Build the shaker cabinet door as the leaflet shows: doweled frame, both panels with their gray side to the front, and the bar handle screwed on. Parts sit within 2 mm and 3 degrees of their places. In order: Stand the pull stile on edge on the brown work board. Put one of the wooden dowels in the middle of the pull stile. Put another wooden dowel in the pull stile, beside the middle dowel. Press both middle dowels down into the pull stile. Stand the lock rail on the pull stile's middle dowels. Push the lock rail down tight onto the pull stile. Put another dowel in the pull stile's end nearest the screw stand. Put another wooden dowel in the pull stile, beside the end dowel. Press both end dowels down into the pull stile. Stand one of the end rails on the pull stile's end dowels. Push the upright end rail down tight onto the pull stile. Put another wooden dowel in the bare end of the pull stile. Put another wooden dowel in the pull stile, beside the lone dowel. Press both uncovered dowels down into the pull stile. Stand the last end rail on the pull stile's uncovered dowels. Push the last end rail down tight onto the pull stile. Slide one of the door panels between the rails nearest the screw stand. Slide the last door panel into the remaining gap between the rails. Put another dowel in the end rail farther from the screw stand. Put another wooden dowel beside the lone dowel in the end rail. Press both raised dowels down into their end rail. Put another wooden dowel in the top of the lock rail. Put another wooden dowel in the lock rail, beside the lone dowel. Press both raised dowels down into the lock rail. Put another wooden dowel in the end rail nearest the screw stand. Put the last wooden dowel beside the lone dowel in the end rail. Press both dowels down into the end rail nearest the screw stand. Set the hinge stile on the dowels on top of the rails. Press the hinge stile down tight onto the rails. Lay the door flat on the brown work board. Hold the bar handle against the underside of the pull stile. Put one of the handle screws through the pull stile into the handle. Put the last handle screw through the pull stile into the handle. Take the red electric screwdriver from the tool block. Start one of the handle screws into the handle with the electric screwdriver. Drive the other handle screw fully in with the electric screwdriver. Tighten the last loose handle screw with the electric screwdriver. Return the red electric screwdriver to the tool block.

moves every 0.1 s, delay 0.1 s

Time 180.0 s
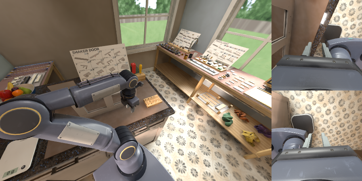C544 R594619199499600500559500419032e551568135 L497619332500600500559500419036e435549287 E553545

hold
hold
hold
hold
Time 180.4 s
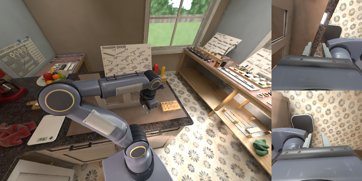C544 R586619181499600500541500409032e530568127 L518619331500600500541500409036e447549298 E565545

hold
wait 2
L497494506501500501488
L493487513501500503500
L487477523502500506500
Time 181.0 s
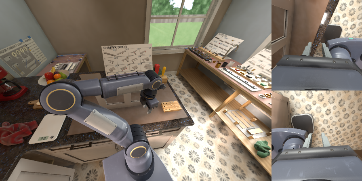C544 R585619180499600500541500409032e530568126 L518618331500600501541501409036e448549298 E565545

L481469533503500509500
L475465538503501510500
L472467539502501511500
L468470539501501511500
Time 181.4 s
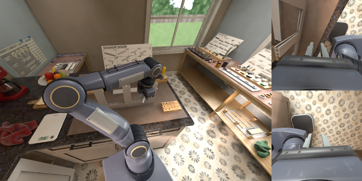C544 R585619180499600500541500409032e530568126 L510607343489599504540508409024e451547299 E565545

L465472540499501512500
L462477539497502512500
L458481539496502512500
L456487538496502512500
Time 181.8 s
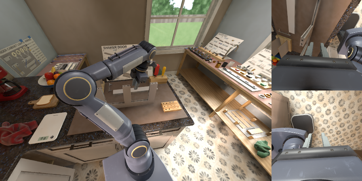C544 R585619180499600500541500409032e530568126 L497595360474597503537512408024e459543301 E565545

L455492537495502512500
L454498537494503511500
L453503536493503511500
L453509535493503511500
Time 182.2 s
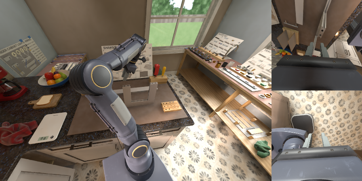C544 R585619180499600500541500409032e530568126 L478591375459591496532510406024e471538306 E565545

L454513534493503511500
L456516533494504510500
L457520533495504509500
L457525533495504509500
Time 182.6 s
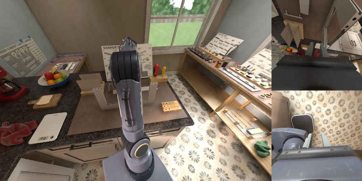C544 R585619180499600500541500409032e530568126 L460596389446584488527504404024e496537319 E565545

L459529533495504508500
L462532532496504508500
L465535530497504507500
L468538530498504506500
